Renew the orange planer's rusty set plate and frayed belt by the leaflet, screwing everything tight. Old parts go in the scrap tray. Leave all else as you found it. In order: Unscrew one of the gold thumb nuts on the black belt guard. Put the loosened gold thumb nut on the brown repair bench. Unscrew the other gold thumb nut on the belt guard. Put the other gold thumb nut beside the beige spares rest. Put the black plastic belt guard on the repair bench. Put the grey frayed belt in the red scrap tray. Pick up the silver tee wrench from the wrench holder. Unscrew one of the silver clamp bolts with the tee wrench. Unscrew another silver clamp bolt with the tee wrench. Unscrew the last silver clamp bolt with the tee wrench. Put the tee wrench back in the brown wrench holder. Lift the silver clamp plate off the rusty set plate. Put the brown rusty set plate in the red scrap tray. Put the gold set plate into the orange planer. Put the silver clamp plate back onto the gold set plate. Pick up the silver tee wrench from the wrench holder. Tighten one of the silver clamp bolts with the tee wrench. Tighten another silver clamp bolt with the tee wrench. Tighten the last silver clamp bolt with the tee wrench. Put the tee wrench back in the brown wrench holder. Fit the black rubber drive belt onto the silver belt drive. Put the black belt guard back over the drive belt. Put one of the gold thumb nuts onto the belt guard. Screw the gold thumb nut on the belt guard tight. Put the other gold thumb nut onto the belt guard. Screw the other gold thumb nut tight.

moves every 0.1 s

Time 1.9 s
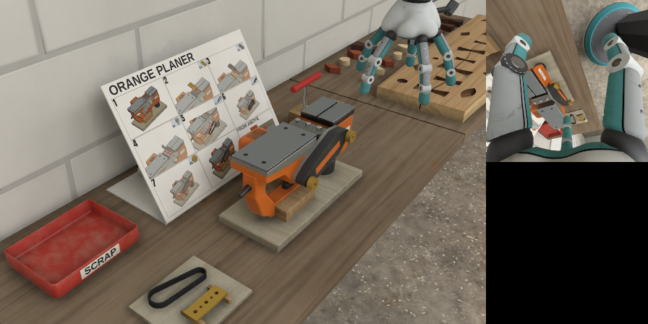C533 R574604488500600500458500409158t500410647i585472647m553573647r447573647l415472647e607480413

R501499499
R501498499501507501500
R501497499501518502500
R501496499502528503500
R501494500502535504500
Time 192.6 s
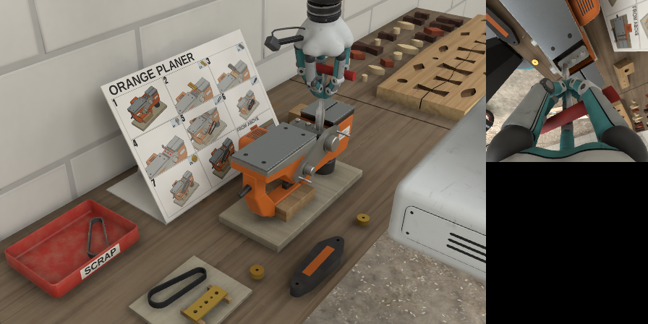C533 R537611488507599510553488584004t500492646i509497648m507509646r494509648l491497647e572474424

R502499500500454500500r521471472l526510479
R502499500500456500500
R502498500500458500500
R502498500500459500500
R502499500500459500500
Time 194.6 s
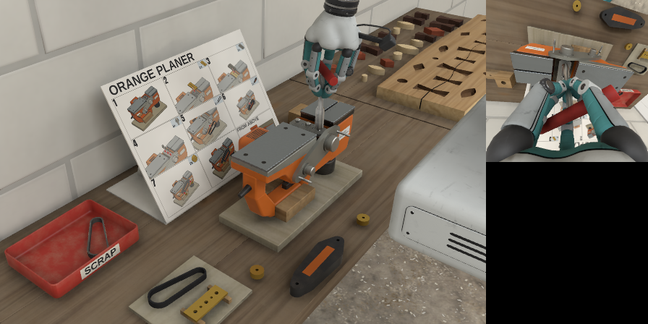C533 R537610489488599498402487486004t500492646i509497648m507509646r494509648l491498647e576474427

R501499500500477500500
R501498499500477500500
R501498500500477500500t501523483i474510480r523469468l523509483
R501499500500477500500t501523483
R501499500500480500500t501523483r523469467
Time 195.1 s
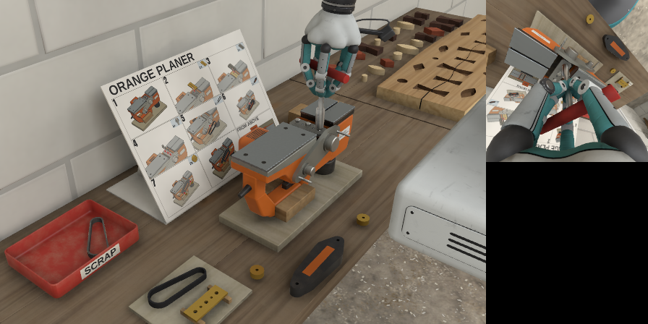C533 R537610489490599493419488443004t500492646i509497648m507509646r494509648l491498647e575475429

R501499499500489500500t501523483l523508483
Rt501523482
Rt502523483
Rt502523483i475510481
R501496500t502523483l523508484
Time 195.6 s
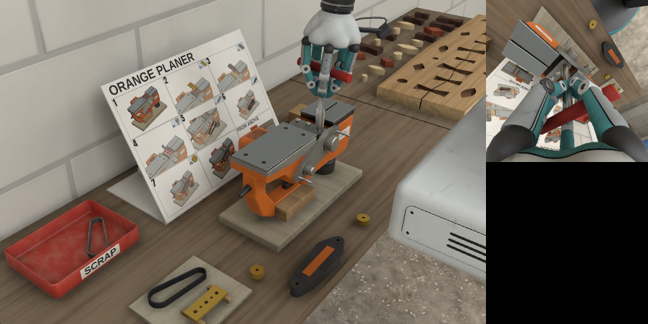C533 R537610489491599492425488435004t500492646i509497648m507509646r495509648l491498647e575476429

R501490500t502524482m482477478r523469466
R501483500500503500500t502524482l522508484
R501477499499510499500t502524482
R500477500499521497500t502524482
R499487501498535495500t502524482r523468465
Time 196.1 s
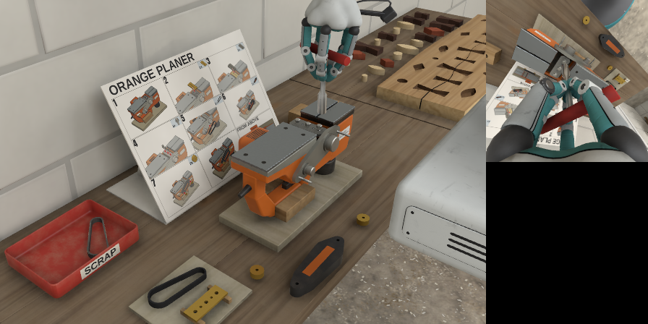C533 R537601489492599493412489453004t500492646i509497648m507509646r495509647l491498647e577473424

R498496501497545494500t502524482l522507484
R498500501497549494500t502524482i475509482
R498499501498549494500t502524482
R498499501498548494500t502524482
R499499501499548495500t502524482i476510482l521507485
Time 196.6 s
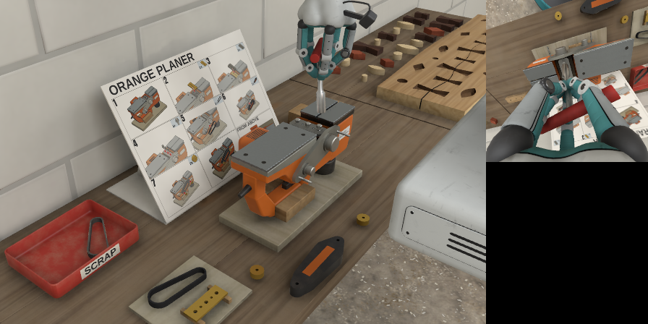C533 R536601490497600493408500539004t500492646i509497648m507509646r494509647l491498647e575474425

R499499501500549495500t502524482
R499499501500549495500t502524482
R498499501500549495500t502524482i476509482
R498499501501550495500t502524481
R498499501502550495500t502524481m481477478
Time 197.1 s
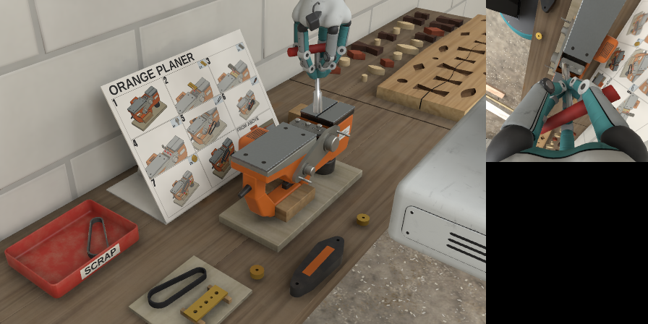C533 R534601491502600495475505597004t500492646i510497648m507509646r494509647l491498647e573474426

R499499501502550495500t502524481
R499499501502550495500t502524482
R498499501503550496500t502525482
R498499501504549496500t502525481
R498499501504549496500t502525481
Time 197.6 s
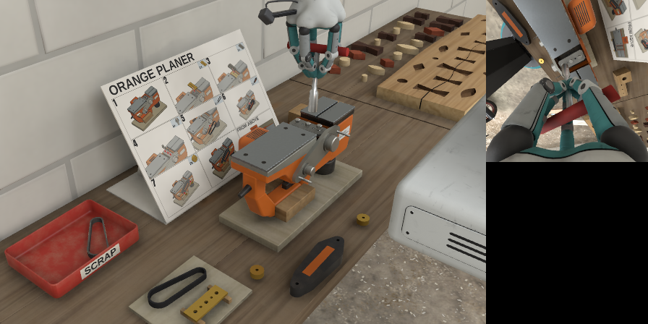C533 R533602492507600497562499579004t500492646i510497648m507509646r494509647l491498647e572475426

R499499502504550496500t502525481
R499499502505550496500t502525481
R498500501505550496500t502525481
R498499500505545497500t503525481
R499499500505537497500t503525481l521506486
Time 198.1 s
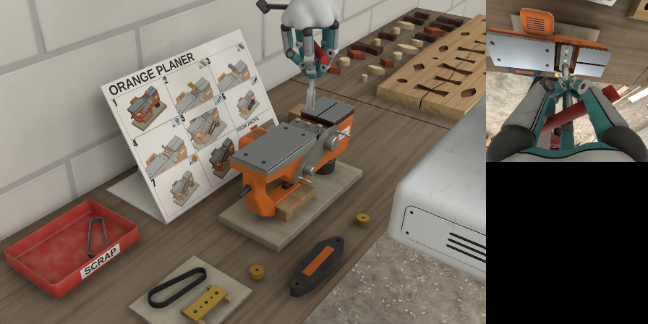C533 R532602492511599497599490509004t500492646i509497648m507509646r494509647l491497647e569476427

R500498500504526498500t503525481
R501499500502513499500t503525481
Rt503525480l521506485
R501499500t503525480
Rt503525480
R501501499500501500500t503525481
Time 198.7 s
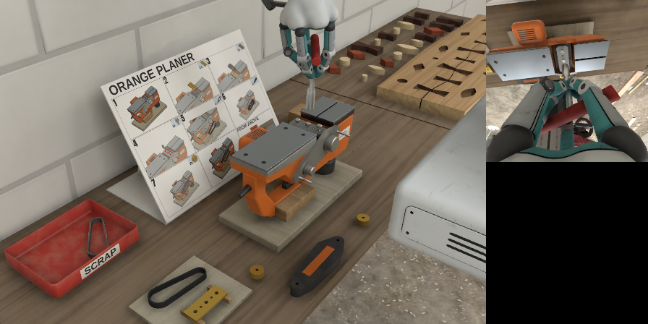C533 R532602493512599498598488485004t500492645i509497648m507509646r494509647l491497647e569476428

R500507499499503500500t503525481
R499513500499504500500t503525481
R499516500499505499500t503525481
R500515500499504499500t503525481
R501511499t503525481
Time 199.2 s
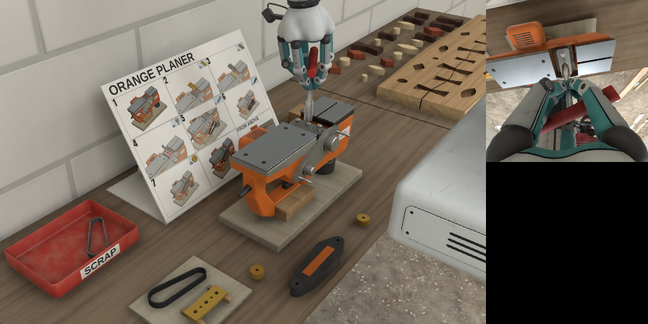C533 R531609493513599495597486479004t500492646i510497648m507509646r494509647l491498647e566479432

R501506499t503525481
R501505499t503525481
R501504500t503525481l521506486
Rt503525481
Rt503525481
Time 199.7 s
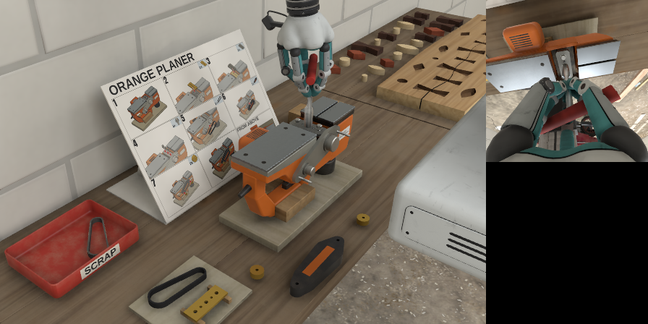C533 R531612493513599495597486478004t500492646i510497648m507509646r494509647l491498647e565481433

Rt503525481
Rt503525481
R501499499500492500500t503525481
R501499499501475500500t503525481
R501499498501459500500t503525481
R501499497500449500500t503525481
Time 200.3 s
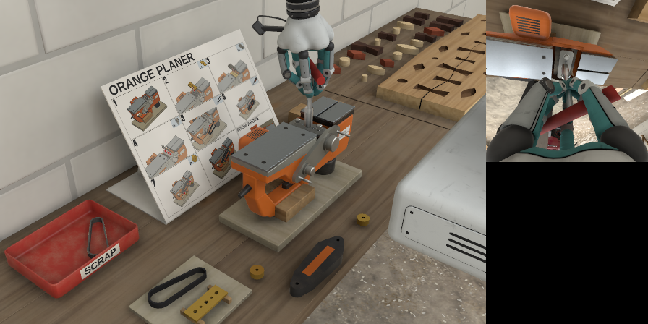C533 R531612492514599502597486521004t500492646i509497648m507509646r494509647l491497648e565479431

R501499497500446500500t503525481
R502499498500446500500t503525481
R503499498500447500500t503525481
R503499499500450500500t503525481
R503499499500452500500t503525481
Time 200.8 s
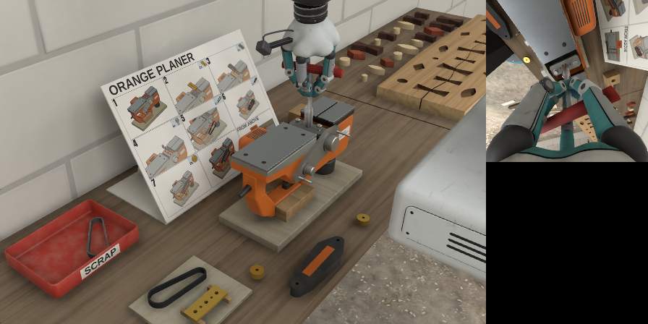C533 R532612492507599513538486591004t500492646i509497648m507509646r494509647l491498648e568476427

R503499499500455500500t503525481
R503499500500457500500t503525481l522505485
R502499500500458500500t503525481
R502499500500460500500t503525481
R503499500500461500500t503525481
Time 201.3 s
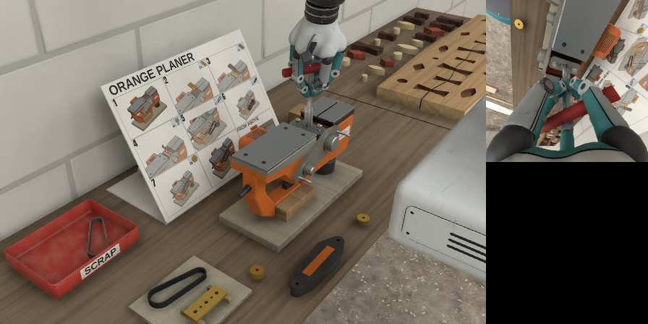C533 R532612492497599514470486594004t500492646i509497648m507509646r494509647l491497647e571475425

R503499500500461500500t503525481m481477477
R502499501500461500500t503525481
R502499501500461500500t503525481
R502499501500460500500t503525481
R502499501500459500500t503525481
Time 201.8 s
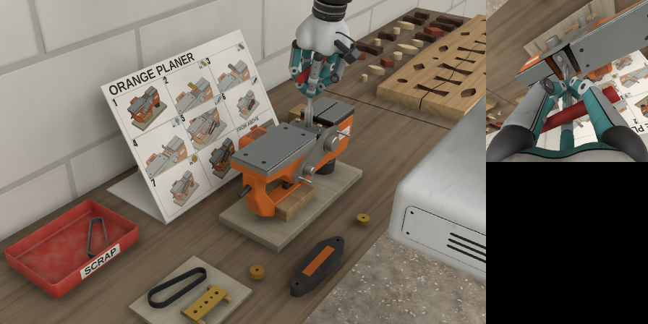C533 R532612492488599507411486544004t500492646i509497648m507509646r494509647l491497648e573475427

R502499501500458500500t503525481
R502499501500457500500t503525481
R501499501500455500500t503525481
R501499501500452500500t503525481
R500499502500449500500t503525481
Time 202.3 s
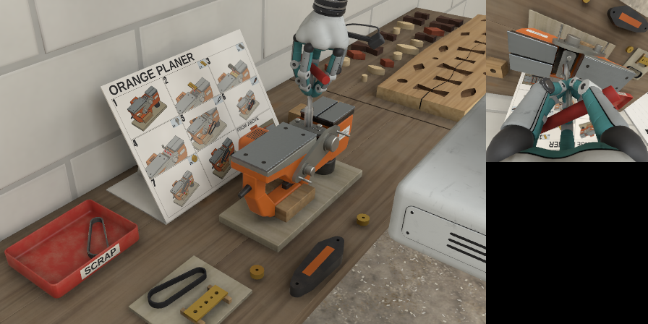C533 R532612493487599496408486464004t500492646i509497648m507509646r494509647l491497647e573477431

R500499501500447500500t503525480
R500499501500445501500t503525481r524469465l521506486
R499499501500444501500t503525481
R499499500501444500500t503525481
R499499500501445500500t503525481
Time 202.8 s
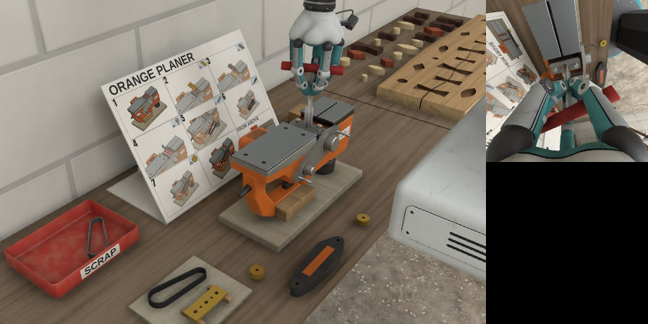C533 R532612493496599486483486403004t500492646i509497648m507509646r494509647l491498648e570480436

R499499499500449500500t503525481
R499499499500458500500t503525481
R500499499500477500500t503525480l522505485
Rt503525481
Rt503525481
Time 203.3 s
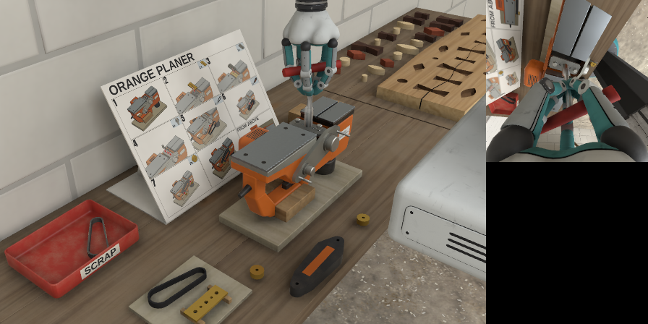C533 R531612493504599486530486406004t500492646i509497648m507509646r494509647l491498648e567481436

R501499500500500501500t503525481
Rt503525481
Rt503525481
Rt502517488i483506489m487484486r517477479l514503491
Rt500504498i496502498m497496497r504494496l504501498
R501498499t500499500i501500500m500501500r500501500l499500500
R501497500
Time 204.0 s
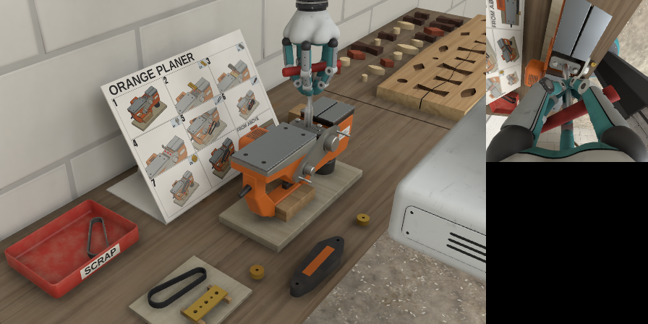C533 R531611493503599486531486406007t500491646i511496649m508511647r493510648l490497648e568481436

R501496500t500500499i500500499m500500499r500500499l500500499
R501495500t500500499i500500499m500500499r500500499l499500499
R501494500t500497499i503499499m502502499r499502499l497499499
R500493500t500491500i509497499m504506500r496505499l491497499
R500493501t500488501i510497499m506508500r494508499l490496500
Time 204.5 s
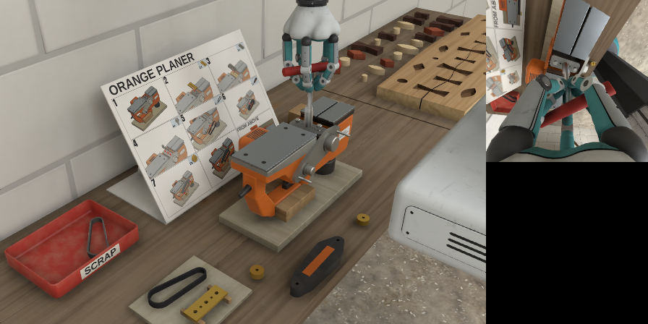C533 R531609493503599486531486406014t500487645i514495648m510513646r492513647l487496647e568480435

R501493501t500488501i511497499m507509500r493508499l489496500
R501492500t500489501i510497500m507509500r493508500l490497500
R501491501t500489500i510497500m507509500r493508500l490497500
R500489502t500489500i510496500m507510500r493509500l489497500
R500485503t500493500m504506501l492497500
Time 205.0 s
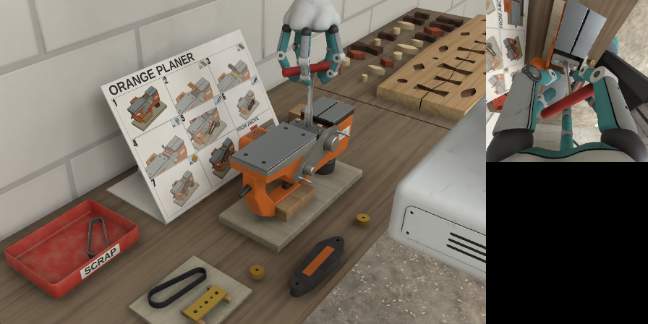C533 R531605494503599486531486406048t500468646i529491647m520526646r482525646l471491647e569479434

R500479503
R500472504m500500501
R500471503501503499500i501500500m499499500
R501481501501512498500
R501491499501524497500
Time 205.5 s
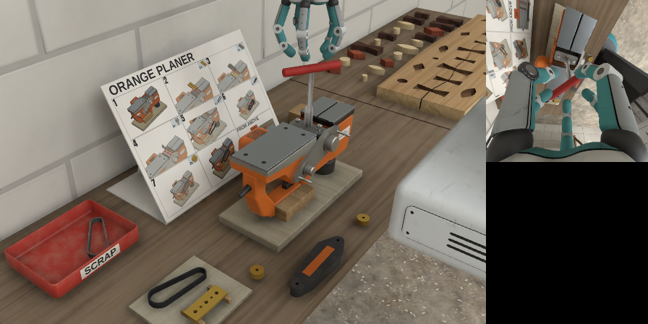C533 R531593496503599487523487404055t500465647i533489647m521529647r479529646l466489647e572476429

R501497498501538495500
R501499498502548494500
R502499498503551494500
R502499497503551494500
R502499497502552494500
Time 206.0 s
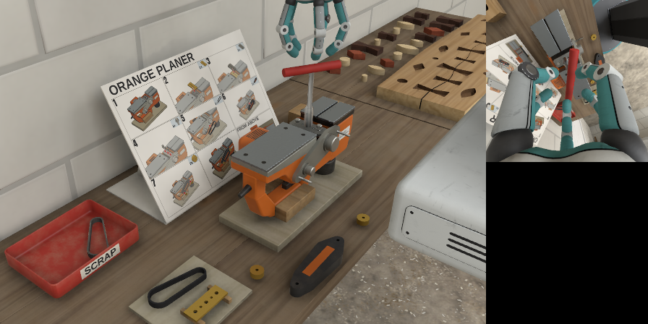C533 R531592495503599489443492418055t500465647i533489647m521529647r479529646l466489647e572475428

R502500497502553495500
R502500498503553495500
R502499498503553495500
R501499497502553495500
R501499497502553496500
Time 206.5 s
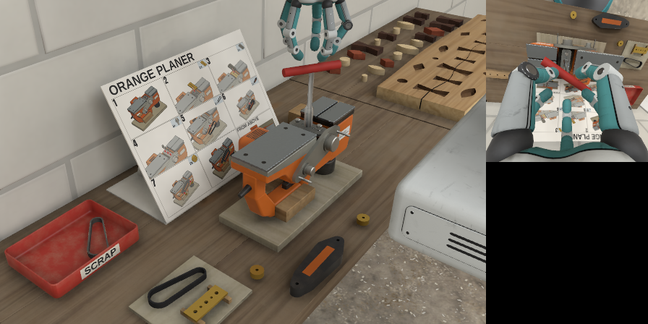C533 R531592494502600491400502502055t500465647i533489647m521529647r479529646l466489647e573474426

R501499498502553496500
R502499498502553496500
R502500497502553496500
R502500497502552497500
R502499497502551497500
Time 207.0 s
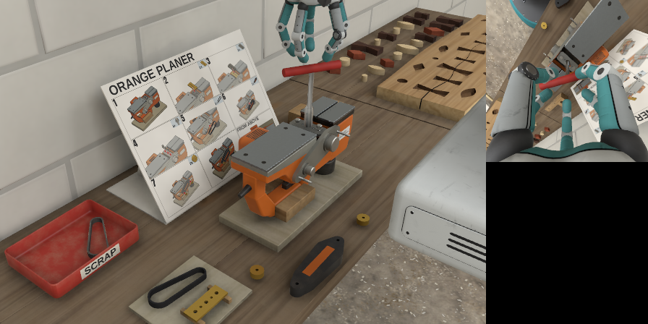C533 R532593493502600493446506584055t500465647i533489647m521529647r479529646l466489647e574474424

R502499498502551498500
R501499498502551498500
R502499497501552498500
R502499497501553498500
R502499498502552498500
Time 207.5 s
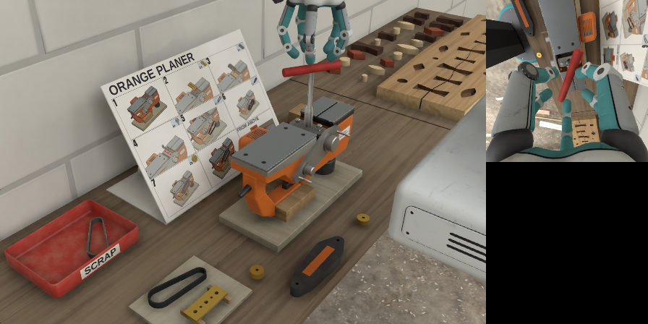C533 R532592492501600495538504592055t500465647i533489647m521529647r479529646l466489647e575473422

R501499498502551498500
R502499497502552499500
R502499497501553499500
R502499497501553499500
R502500498501552499500
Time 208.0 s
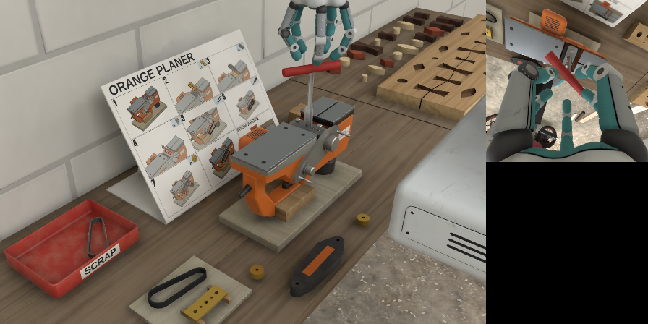C533 R532592491500600498598500521055t500465647i533489647m521529647r479529646l466489647e576472421

R502500498502551500500
R502499498502551500500
R501502497501543500500
R501509498500524500500
R501517499
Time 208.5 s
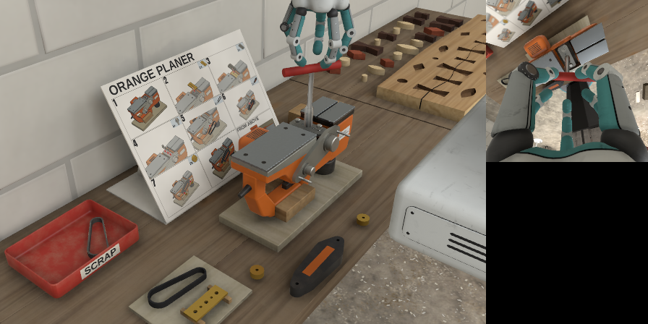C533 R533593490500600500586500448055t500465647i533489647m521529647r479529646l466489647e576472420

R501524500
R501524500
R501513499
R502503499
R502499499
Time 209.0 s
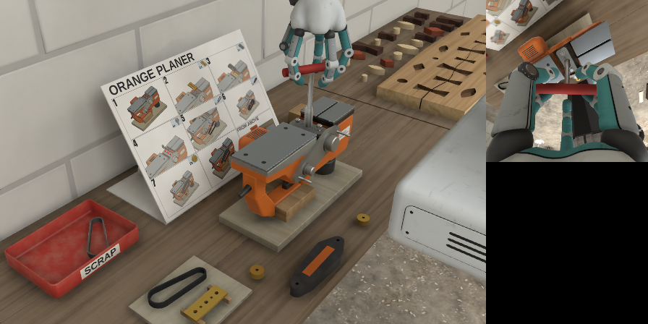C533 R533603490500600500584500446055t500465647i533489647m521529647r479529646l466489647e573474425

hold
R501499500500493500500
R502499501500476500500
R503499501501461500500
R504499502501453500500
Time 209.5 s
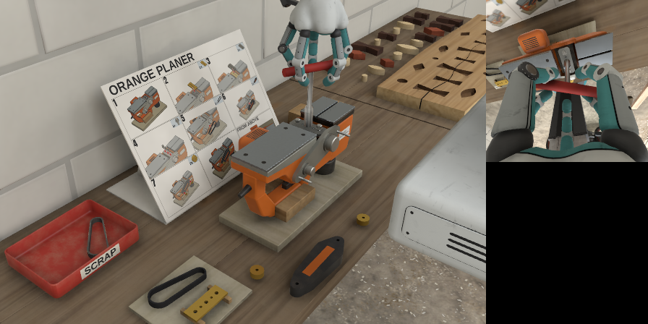C533 R533603491500600500597500475055t500465647i533489647m521529647r479529646l466489647e573474425

R504499502500450500500
R503499504500448500500
R502499504500447500500
R501499503500446500500
R501499503500446500500
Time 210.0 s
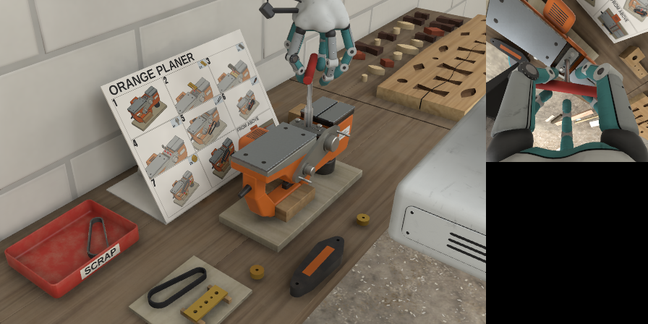C533 R534603493500600500576500566055t500465647i533489647m521529647r479529646l466489647e573474425

R500499504500447500500
R499499503500447500500
R499499502500446500500
R498499502500446500500
R497499501500447500500
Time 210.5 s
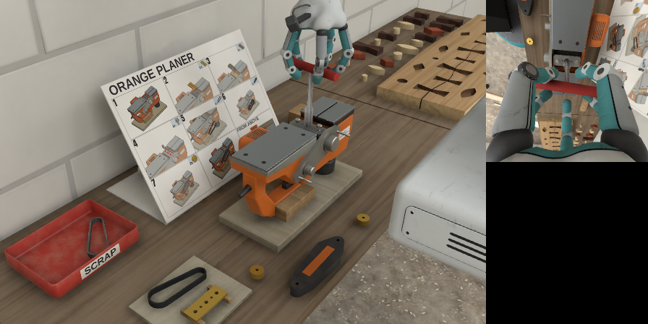C533 R533603495500600500486500599055t500465647i533489647m521529647r479529646l466489647e573475427

R497499500500447500500
R497499500500447500500
R497499499500447500500
R497500498500446500500
R498500497500446500500
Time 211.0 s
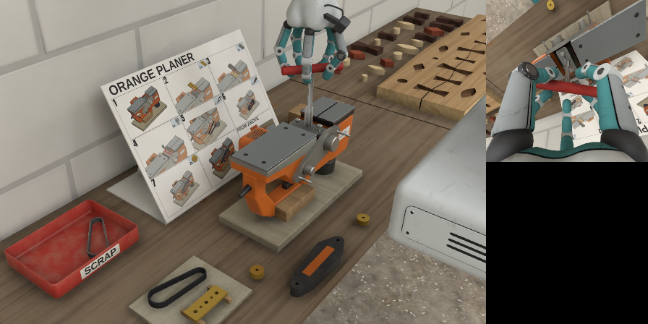C533 R531603495500600500415500552055t500465647i533489647m521529647r479529646l466489647e572475427

R498499497500446500500
R498499496500447500500
R499499496500447500500
R500499496500447500500
R501499496500446500500
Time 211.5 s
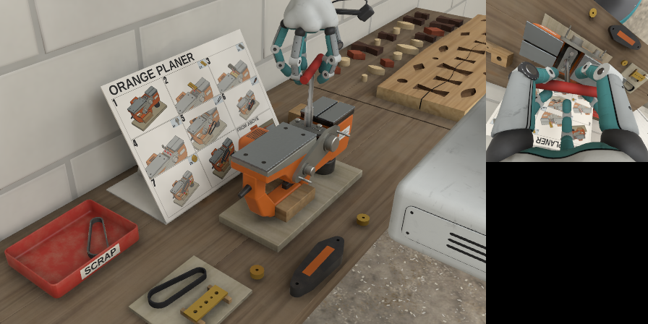C533 R529603493500600500414500449055t500465647i533489647m521529647r479529646l466489647e571475426

R502499495500446501500
R503499495500447501500
R504499496500447500500
R504499497501447500500
R504499498500450500500
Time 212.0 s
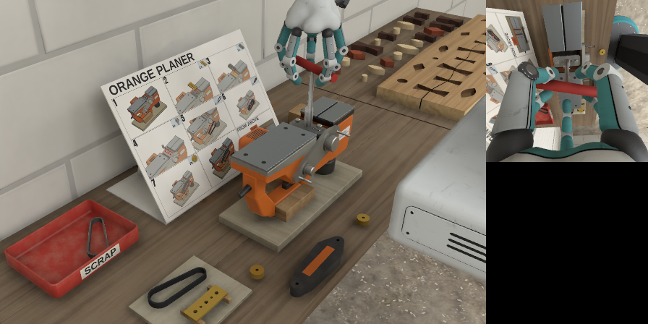C533 R530603491500600500496500400055t500465647i533489647m521529647r479529646l466489647e572474425

R504499498500456500500
R503500499500473500500
hold
hold
hold
